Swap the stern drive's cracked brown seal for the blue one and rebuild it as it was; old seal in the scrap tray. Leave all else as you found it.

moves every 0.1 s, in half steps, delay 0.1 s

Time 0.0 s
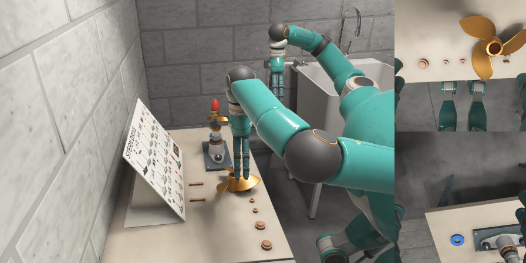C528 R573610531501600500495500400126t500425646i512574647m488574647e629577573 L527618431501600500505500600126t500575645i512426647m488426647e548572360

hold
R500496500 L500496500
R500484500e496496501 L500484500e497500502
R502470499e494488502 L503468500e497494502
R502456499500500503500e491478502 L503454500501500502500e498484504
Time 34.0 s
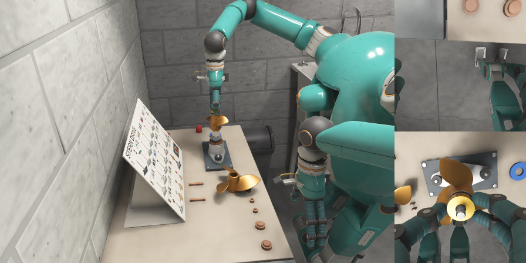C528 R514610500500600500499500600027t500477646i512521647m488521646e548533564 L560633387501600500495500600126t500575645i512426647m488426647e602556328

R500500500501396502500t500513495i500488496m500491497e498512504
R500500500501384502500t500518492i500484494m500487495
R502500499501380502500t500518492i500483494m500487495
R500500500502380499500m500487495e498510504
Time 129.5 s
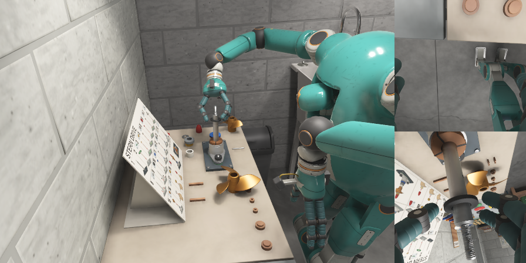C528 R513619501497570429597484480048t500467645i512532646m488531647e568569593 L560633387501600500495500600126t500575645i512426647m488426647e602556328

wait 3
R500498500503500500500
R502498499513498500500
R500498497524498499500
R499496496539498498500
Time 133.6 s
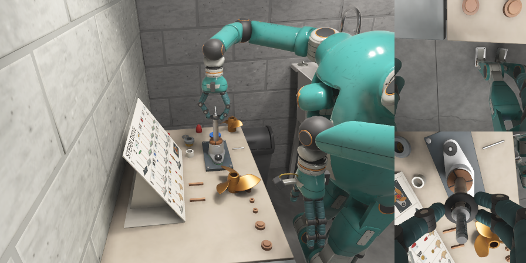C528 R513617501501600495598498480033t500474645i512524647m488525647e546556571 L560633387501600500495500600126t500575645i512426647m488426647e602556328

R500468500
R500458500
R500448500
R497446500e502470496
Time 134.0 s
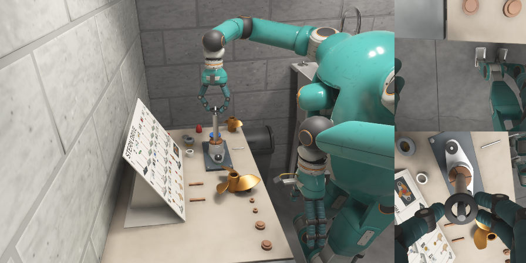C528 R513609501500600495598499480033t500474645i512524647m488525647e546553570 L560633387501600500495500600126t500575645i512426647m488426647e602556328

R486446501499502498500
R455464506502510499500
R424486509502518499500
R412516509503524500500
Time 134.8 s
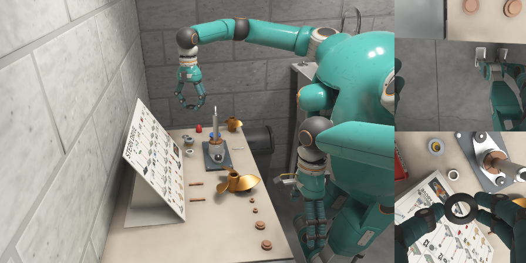C528 R490610503501600497590498456033t500474645i512524647m488525647e540552561 L560633387501600500495500600126t500575645i512426647m488426647e602556328

R480596497502526503500e490544487
R490596497503524500500e492546489
R495588496502522499500e492544489
R498570497500516500500e496534491
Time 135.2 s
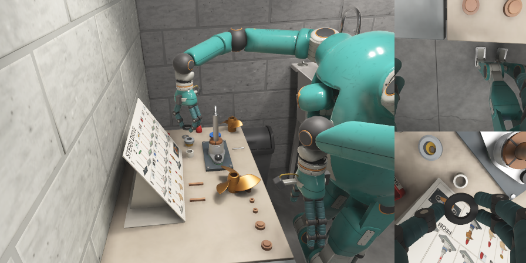C528 R487630503501600500579499439033t500474645i512524647m488525647e538561557 L560633387501600500495500600126t500575645i512426647m488426647e602556328

R499548498501510502500
R499522498501506502500
R500510500
hold
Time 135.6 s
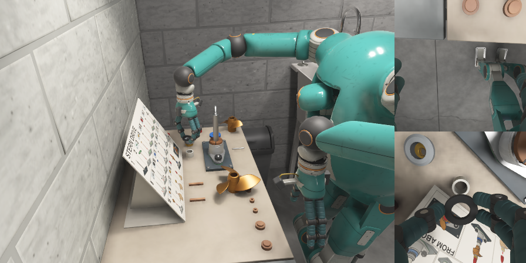C528 R487639502500600500575500434032t500474645i512522647m488525647e537567555 L560633387501600500495500600126t500575645i512426647m488426647e602556328

Ri500496499m500492498
R500502500
R501514502
R504528502
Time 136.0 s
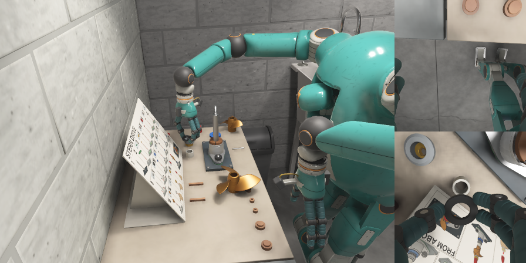C528 R486639502500600500575500434032t500474645i512522647m488525647e537567555 L560633387501600500495500600126t500575645i512426647m488426647e602556328

R504540505
R504546505
R504544505
R502538503
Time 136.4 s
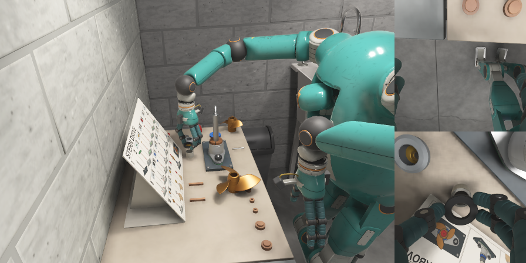C528 R487648503500600500575500434032t500474645i512522647m488525647e537571555 L560633387501600500495500600126t500575645i512426647m488426647e602556328

R501528502
R500520500
R499510498
R500504500
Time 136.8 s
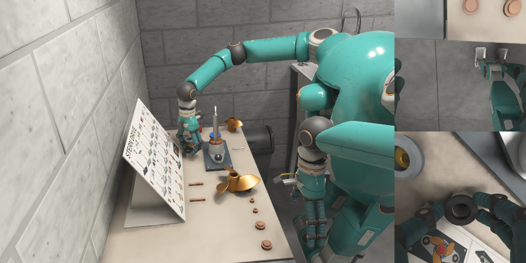C528 R488654503500600500575500434032t500474645i512522647m488525647e538575555 L560633387501600500495500600126t500575645i512426647m488426647e602556328

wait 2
Rt500504499i500498499m500496499
Rt500499500i500500501m500499500
Rt500498500i500502500m500502500
Rt500497500i500503500m500503500
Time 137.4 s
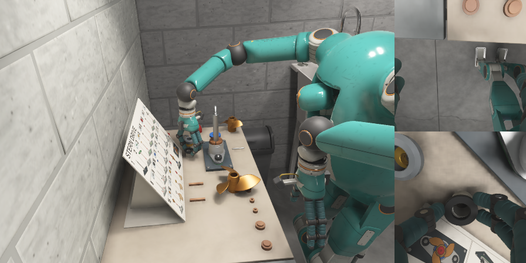C528 R488654503500600500575500434033t500473645i512522647m488525647e538575555 L560633387501600500495500600126t500575645i512426647m488426647e602556328

Rt500497500i500504500m500504500
Rt500493500i500510500m500508500
Rt500491500i500513500m500510500
hold
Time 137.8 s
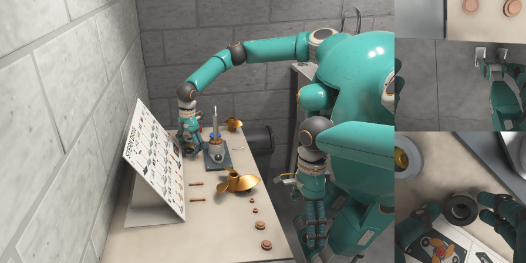C528 R488654503500600500575500434046t500468645i512529647m488531647e538575555 L560633387501600500495500600126t500575645i512426647m488426647e602556328

hold
Rt500498500
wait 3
R500498500
hold
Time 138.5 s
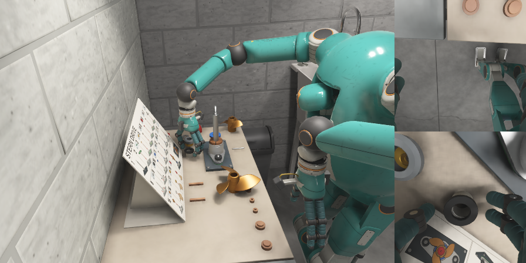C528 R488654503500600500575500434059t500462645i512537647m488537647e538575555 L560633387501600500495500600126t500575645i512426647m488426647e602556328

hold
R500490500
R500472500
R504448509494494502500
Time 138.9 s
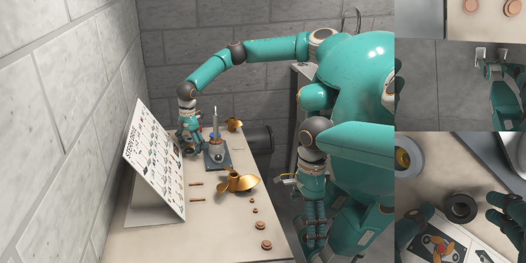C528 R488652504500600500575500434059t500462645i512537647m488537647e538575555 L560633387501600500495500600126t500575645i512426647m488426647e602556328

R512430523486484505500e524458559
R524428545474472509500
R534442562462458513500
R547464562454450512500
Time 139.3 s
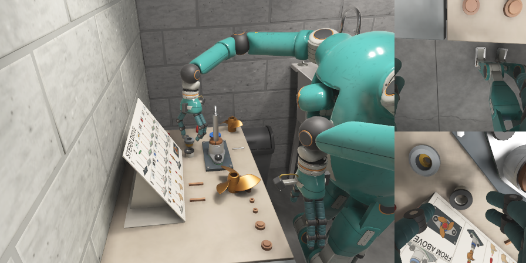C528 R491638510496599486584496446059t500462645i512537647m488537647e543567567 L560633387501600500495500600126t500575645i512426647m488426647e602556328

R558476544450448510500
R565486516449448506500
R570494487451448502500
R564504462458456501500
